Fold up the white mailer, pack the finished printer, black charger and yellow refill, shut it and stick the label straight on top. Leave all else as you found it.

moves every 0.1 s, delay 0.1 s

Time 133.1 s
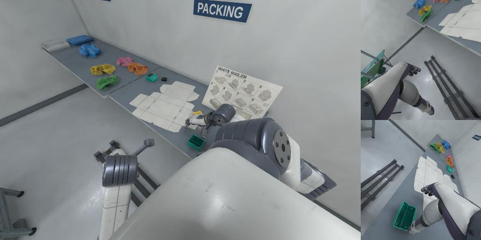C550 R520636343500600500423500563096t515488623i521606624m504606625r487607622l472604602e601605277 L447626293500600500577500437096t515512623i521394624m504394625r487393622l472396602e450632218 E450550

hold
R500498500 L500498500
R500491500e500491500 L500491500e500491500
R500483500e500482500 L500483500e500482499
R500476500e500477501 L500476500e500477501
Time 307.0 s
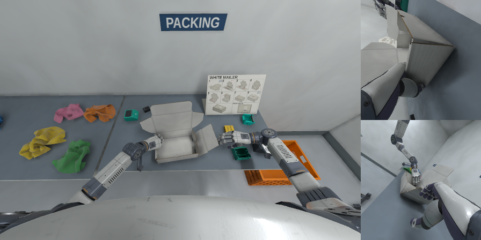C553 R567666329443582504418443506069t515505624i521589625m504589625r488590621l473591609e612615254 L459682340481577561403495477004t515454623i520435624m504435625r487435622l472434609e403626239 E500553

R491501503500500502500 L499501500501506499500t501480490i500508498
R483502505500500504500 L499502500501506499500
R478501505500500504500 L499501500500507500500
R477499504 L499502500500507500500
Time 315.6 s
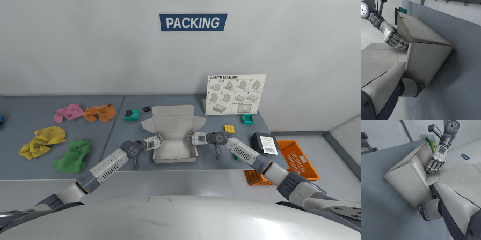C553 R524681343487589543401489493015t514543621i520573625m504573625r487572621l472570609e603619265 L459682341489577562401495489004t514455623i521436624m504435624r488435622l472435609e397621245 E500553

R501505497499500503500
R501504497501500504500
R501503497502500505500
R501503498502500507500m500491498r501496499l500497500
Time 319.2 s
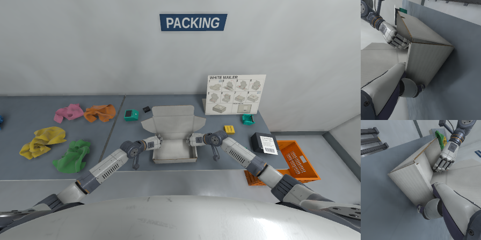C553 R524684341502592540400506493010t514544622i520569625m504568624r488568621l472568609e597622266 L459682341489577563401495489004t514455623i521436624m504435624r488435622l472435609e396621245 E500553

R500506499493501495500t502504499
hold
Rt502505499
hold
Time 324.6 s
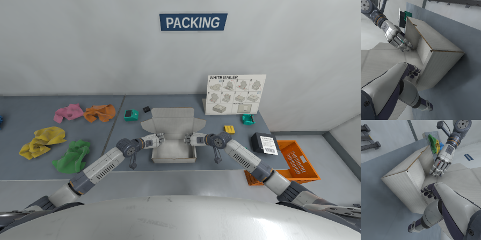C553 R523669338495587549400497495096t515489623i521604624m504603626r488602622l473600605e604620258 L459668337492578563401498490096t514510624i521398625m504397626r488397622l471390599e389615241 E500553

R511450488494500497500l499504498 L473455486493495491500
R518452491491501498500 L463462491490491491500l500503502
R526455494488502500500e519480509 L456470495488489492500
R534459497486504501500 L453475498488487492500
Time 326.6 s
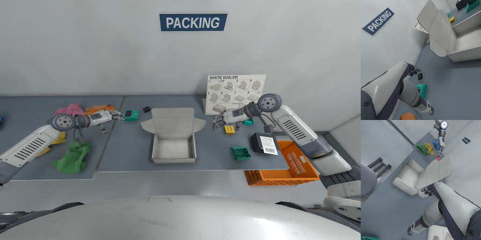C553 R559630336500600510400499505096t515488623i521606624m504607625r488607622l472605602e624598265 L408639344505597526427521435096t515512623i522394624m504393626r488393622l472396602e368586239 E500553

hold
hold
hold
R500502500 L500502500
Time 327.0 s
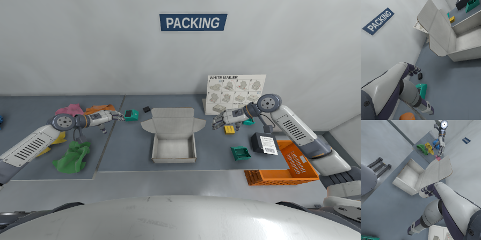C553 R559631336500600510400499505096t515488623i521606624m504607625r488607622l472605602e623599265 L408639344505597526427521435096t515512623i522394624m504393626r488393622l472396602e368587239 E500553

R500508500e500509499 L500508500e500509500
R500517500e500518499 L500517500e500518500
R500524500e500524499 L500525501e501524500
R500526500e500524499 L500527501e501525500
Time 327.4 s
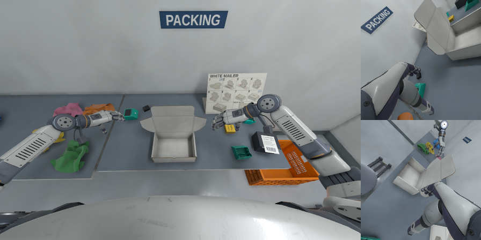C553 R559631336500600510400499505096t515488623i521606624m504607625r488607622l472605602e623599265 L408640344505597526427521435096t515512623i522394624m504393626r488393622l472396602e368587240 E500553

R500525500e500523499 L500525500e501524500
R500523500e500522499 L500523499e500522500
R500521500e500521500 L500520500e500520500
R500515500e501519501 L500514500e498517500
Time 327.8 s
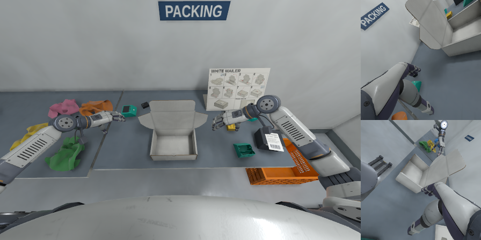C553 R559632336500600510400499505096t515488623i521606624m504607625r488607622l472605602e623599265 L408640344505597526427521435096t515512623i522394624m504393626r488393622l472396602e369588240 E500553

Re501511501 L500506500
hold
hold
hold
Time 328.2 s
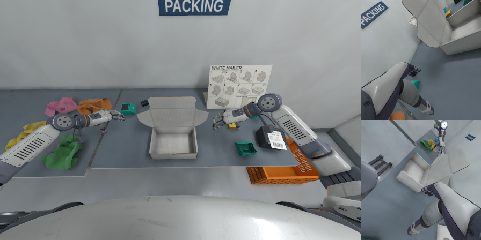C553 R559631336500600510400499505096t515488623i521606624m504607625r488607622l472605602e623599265 L408639344505597526427521435096t515512623i522394624m504393626r488393622l472396602e368587240 E500553

hold
L500501503500499500500
L500504515498493499500
L499506527496487499500
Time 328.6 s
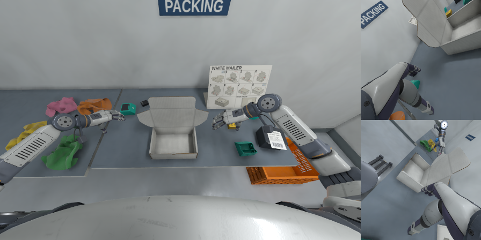C553 R559631336500600510400499505096t515488623i521606624m504607625r488607622l472605602e623599265 L408639346504597525429521432096t515512623i522394624m504393626r488393622l472396602e369588241 E500553

L499508536495483499500
L498509540495481499500
R500501500 L499509540495481499500
L499508540495481499500
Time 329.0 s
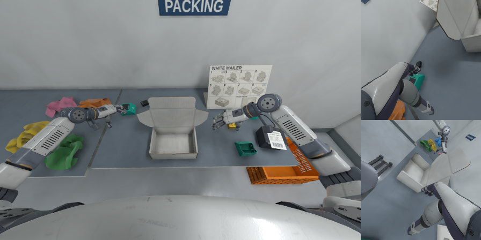C553 R559631336500600510400499505096t515488623i521606624m504607625r488607622l472605602e623599265 L407643364501599517452515413096t515512623i522394624m504393626r488393622l472396602e376597254 E500553

L498508540495481499500
L498509540495480499500
L498509540495480499500
L498509540495481499500
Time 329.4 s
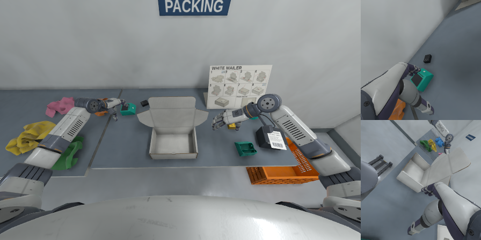C553 R559631336500600510400499505096t515488623i521606624m504607625r488607622l472605602e623599265 L406646378499600510476510403096t515512623i522394624m504393626r488393622l472396602e386603270 E500553

L497509540495481499500
L497509540495481499500
L498509538495481499500
L499507533496484500500
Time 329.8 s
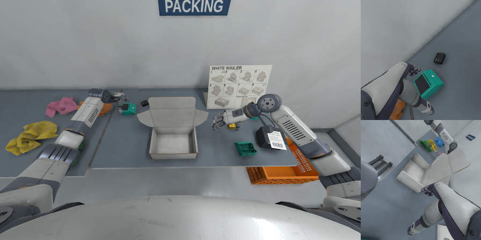C553 R559631336500600510400499505096t515488623i521606624m504607625r488607622l472605602e623599265 L405650395500600502503502400096t515512623i522394624m504393626r488393622l472396602e400602287 E500553

L499505520497490500500
hold
hold
hold
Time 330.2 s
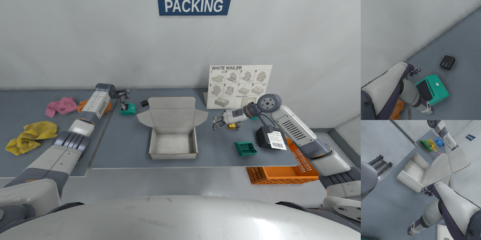C553 R559631336500600510400499505096t515488623i521606624m504607625r488607622l472605602e623599265 L404651400500600499512499401096t515512623i522394624m504393626r488393622l472396602e405599294 E500553

hold
L500509500
L499517501
L499522500
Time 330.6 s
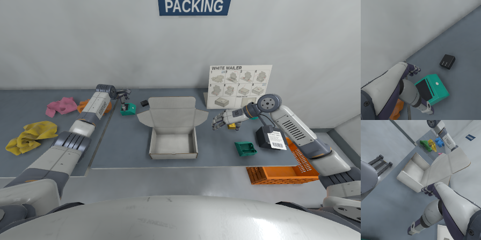C553 R559631336500600510400499505096t515488623i521606624m504607625r488607622l472605602e623599265 L404654400500600499512499401096t515512623i522394624m504393626r488393622l472396602e406600294 E500553

L499521500
L499521500
L500518500
L501511500
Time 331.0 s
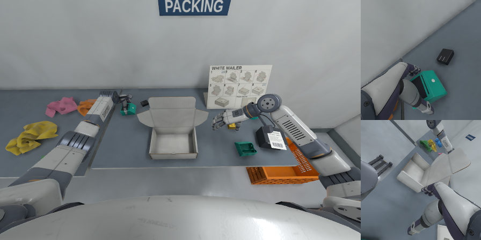C553 R559631336500600510400499505096t515488623i521606624m504607625r488607622l472605602e623599265 L404663400500600499512499401096t515512623i522394624m504393626r488393622l472396602e409601295 E500553

hold
hold
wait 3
L500499500
hold
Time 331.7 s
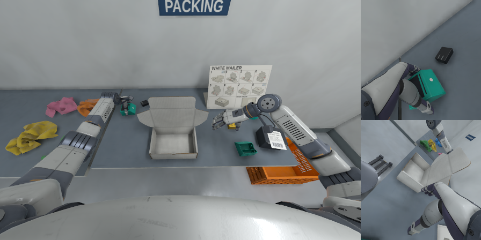C553 R559631336500600510400499505096t515488623i521606624m504607625r488607622l472605602e623599265 L404664400500600499512499401096t515512623i522394624m504393626r488393622l472396602e409601295 E500553

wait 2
Lt500496501i499505501m500505499r500505500l500503502
hold
Lt500492501i500507501m500504500r500505500l500503502
Lt500493500i500506500m500506500r500505500l500504502
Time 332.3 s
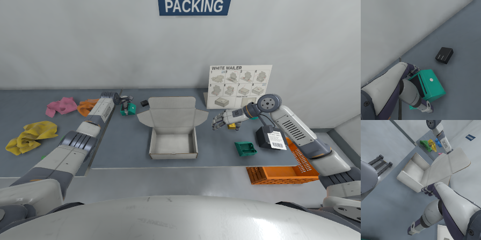C553 R559631336500600510400499505096t515488623i521606624m504607625r488607622l472605602e623599265 L404664400500600499512499401090t515505624i521401626m504398625r488399622l472399604e409601295 E500553

Lm500506500r500505500
Lt500495500i500504500r500505500l500503502
Lt500494500i500505500m500505500r500505500
Lt500493500i500505500m500506500r500505500l500502501
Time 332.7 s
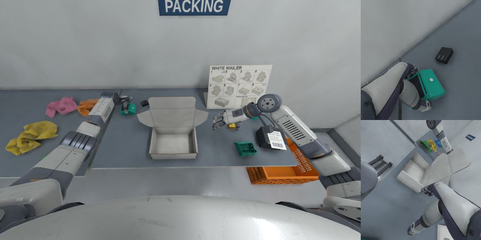C553 R559631336500600510400499505096t515488623i521606624m504607625r488607622l472605602e623599265 L404664400500600499512499401079t515500624i521406625m504405625r488405621l473403606e409601295 E500553

Lt500499500i500499500r500505500l500505502
Lt500494501i500502501m500501501r500506500l500506502
Lt500484501i500507501m500502500r500501500
Lt501474500i500512501m500504500r500502500
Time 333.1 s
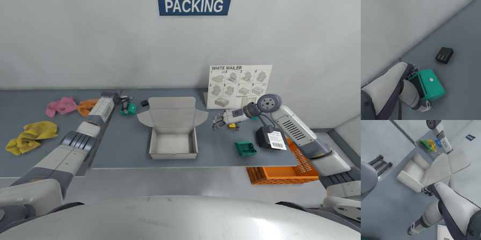C553 R559631336500600510400499505096t515488623i521606624m504607625r488607622l472605602e623599265 L404664400500600499512499401078t515500624i521407626m504407625r488408621l473408608e409601295 E500553

L500495500t501472499i500513500m500506499r500503500
L500487500t500473499m500506500
L500480500l500502501
L500478500t499474499
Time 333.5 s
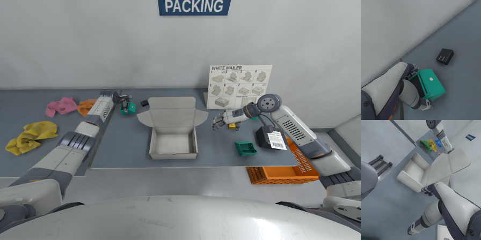C553 R559631336500600510400499505096t515488623i521606624m504607625r488607622l472605602e623599265 L404659399500600499512499401077t516499624i521407625m504407625r488408621l472408608e408601294 E500553

L500483500
L500491501
hold
L501499500
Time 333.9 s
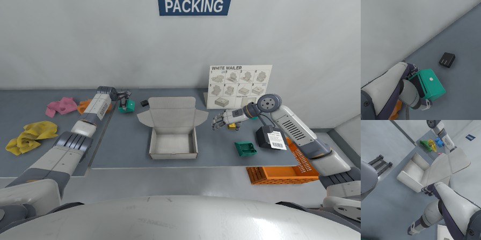C553 R559631336500600510400499505096t515488623i521606624m504607625r488607622l472605602e623599265 L404655400500600499512499401077t516499624i521407625m504407625r488408621l472408608e406600294 E500553

hold
Lt498474499l501503501
L500498498
L499489486499505500500
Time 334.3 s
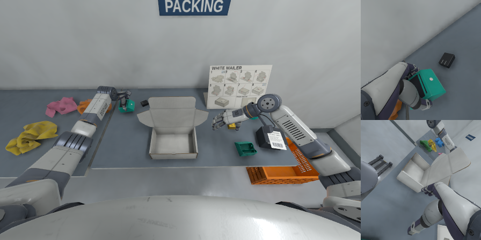C553 R559631336500600510400499505096t515488623i521606624m504607625r488607622l472605602e623599265 L404655399500600499512499401077t516499624i521407625m504407625r488408621l472408608e406600293 E500553

L499480471497510500500t498474499i500513501l501501500
L499473458496515500500
L501471451496518499500
L503470451498520499500t498474499l500503501e462493464
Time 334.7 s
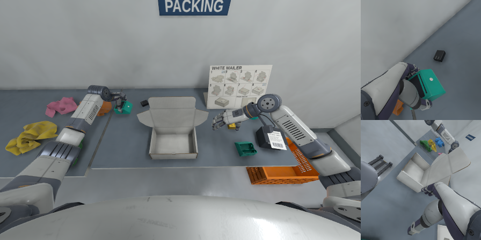C553 R559631336500600510400499505096t515488623i521606624m504607625r488607622l472605602e623599265 L404645384500600495493495400077t515499624i521407625m504407625r488407621l473407608e394602281 E500553

L506470452499521499500e464489465
L509469456500521498500
L511468457500521498500
L512469461502520499500
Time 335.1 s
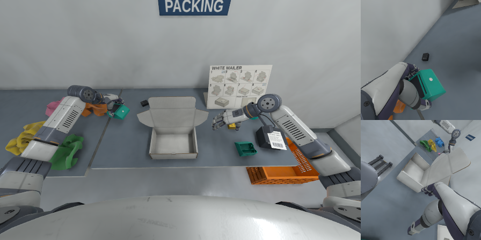C553 R559631336500600510400499505096t515488623i521606624m504607625r488607622l472605602e623599265 L408633366500600496464496407077t514499624i521407626m504407625r488407621l473409608e381597267 E500553

L513469463503520499500
L515471465504520499500
L516473466504520499500
L517476467505520500500
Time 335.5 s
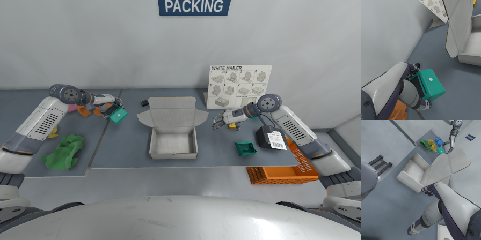C553 R559631336500600510400499505096t515488623i521606624m504607625r488607622l472605602e623599265 L415620349499600503436502423077t514499624i521407626m504407625r488407621l473409608e373591257 E500553

L517479467505520500500
L518485467504520501500
L520491467503520502500t501474499i499514501l500501500
L523498468502520502500
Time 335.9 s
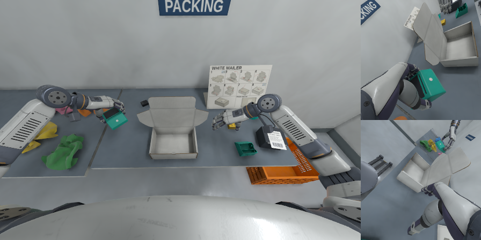C553 R559631336500600510400499505096t515488623i521606624m504607625r488607622l472605602e623599265 L422614338499600509419504441077t514499624i521407626m504407625r488407621l473409608e368585249 E500553

L526505470501520503500
L532514473499519503500
L539520478497519503500
L546523487496517502500
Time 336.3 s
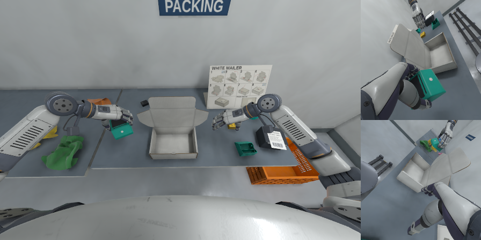C553 R559631336500600510400499505096t515488623i521606624m504607625r488607622l472605602e623599265 L435620327497600509406500466077t514499624i521407626m504407625r488408621l473409608e370588250 E500553

L550524495496515501500
L553522503496513500500
L554519508496511500500
L555517512497509499500
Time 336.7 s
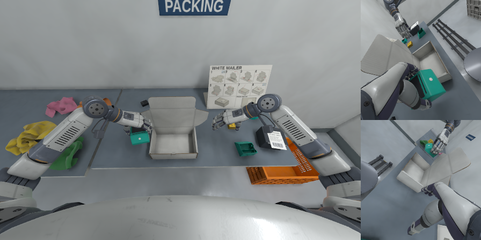C553 R559631336500600510400499505096t515488623i521606624m504607625r488607622l472605602e623599265 L457629327497600503401498485077t514499624i521407626m504407625r487408621l473409608e383602265 E500553

L552516514497508498500
L548516514498507498500
L539515512499505498500
L523509507500503499500
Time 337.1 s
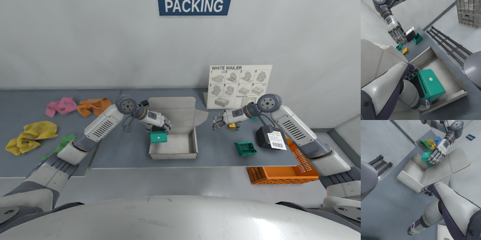C553 R559631336500600510400499505096t515488623i521606624m504607625r488607622l472605602e623599265 L476636333499600500400499496077t514499624i521407626m504407625r487408621l473409608e399609278 E500553

L508502502
hold
hold
hold
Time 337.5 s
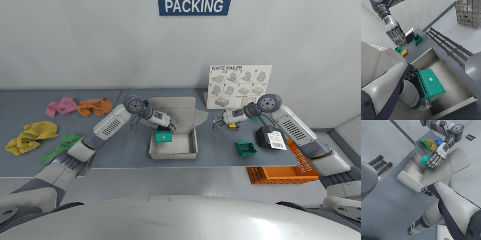C553 R559631336500600510400499505096t515488623i521606624m504607625r488607622l472605602e623599265 L479637333500600500400500497077t514499624i521407626m504407625r487408621l473409608e401609279 E500553

L500515500
L500530500t502474499r501504501l499501501
L499540499
L499541499
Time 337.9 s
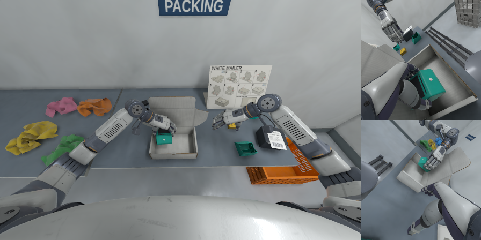C553 R559631336500600510400499505096t515488623i521606624m504607625r488607622l472605602e623599265 L478649333500600500400500497077t515499624i521407626m504407625r488408622l472409609e401612276 E500553

L500538499r501503500l501503501
L501531500l501501500
L500522500
L500514500
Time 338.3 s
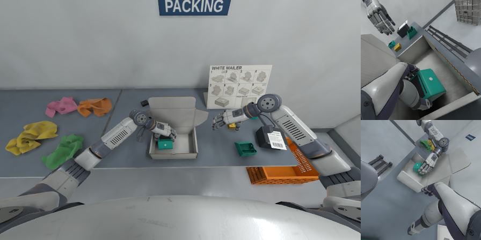C553 R559631336500600510400499505096t515488623i521606624m504607625r488607622l472605602e623599265 L478661333500600500400500497077t516499624i521407626m504407625r488408622l473410609e403616273 E500553

L500507500
L499503500t498474499r500503500l499499500
L499502500
hold
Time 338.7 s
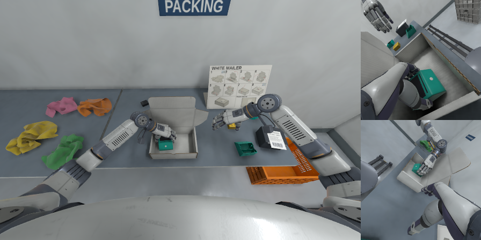C553 R559631336500600510400499505096t515488623i521606624m504607625r488607622l472605602e623599265 L478662333499600501400500497077t516499624i521407626m504407625r488408622l473409609e403616273 E500553

hold
Lt499487501i500507501m500503500r500502500
Lt501500500i500501500m500501500r500501500
Lt500502500i500498500m500498500r500498500l500498499
Lt500504500i500496500m500495500r500495500l500496499
Lt499507500i500493500m500492500r500491500l501493497
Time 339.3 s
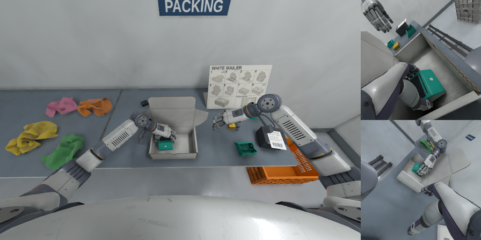C553 R559631336500600510400499505096t515488623i521606624m504607625r488607622l472605602e623599265 L478662333499600500400500497082t516502624i521404626m504405625r488406622l473408608e403616272 E500553

Li500494500m500494500l500491496
Lt499503500
hold
Lr499500500l499499500
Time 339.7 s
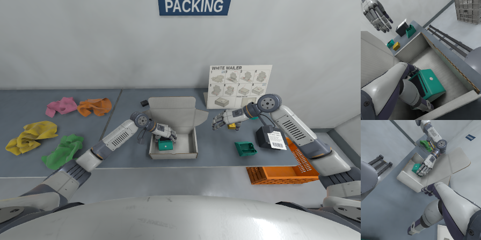C553 R559631336500600510400499505096t515488623i521606624m504607625r488607622l472605602e623599265 L478663333500600500400500497094t515507624i521398625m504399625r488399622l472400604e403616272 E500553

hold
hold
Li501500500
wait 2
L500494500
L500482500
L500470501
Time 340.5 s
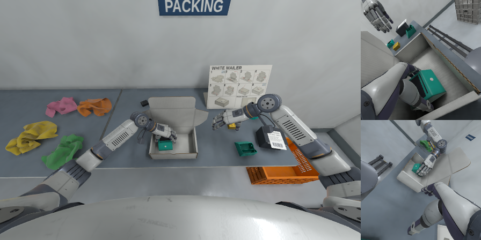C553 R559631336500600510400499505096t515488623i521606624m504607625r488607622l472605602e623599265 L478661333500600500400500497093t515507624i521399626m504399625r487399622l472400604e403615273 E500553

L500461500i500500499
L500459500
L500463500
L500474501i500498499
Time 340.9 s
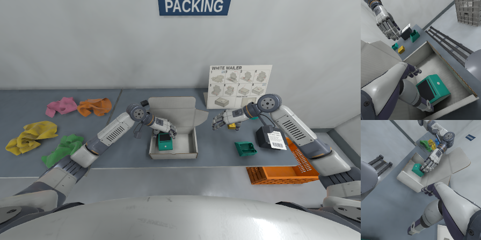C553 R559631336500600510400499505096t515488623i521606624m504607625r488607622l472605602e623599265 L478643333500600501400500497091t515507624i521403627m504399625r487399622l472400604e401611277 E500553

hold
L500497500
hold
hold
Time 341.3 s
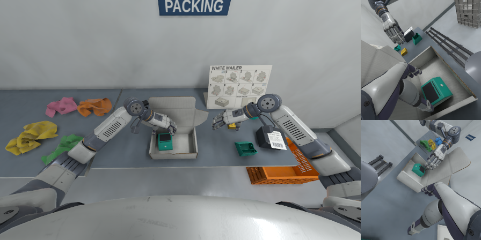C553 R559631336500600510400499505096t515488623i521606624m504607625r488607622l472605602e623599265 L478640333500600500400500497090t515507624i521404627m504399625r487399622l472400604e400610278 E500553

L488493492503497501500
L476487484506493502500e474496476
L464485477507489503500e464491465
L458487475507486503500e459485458
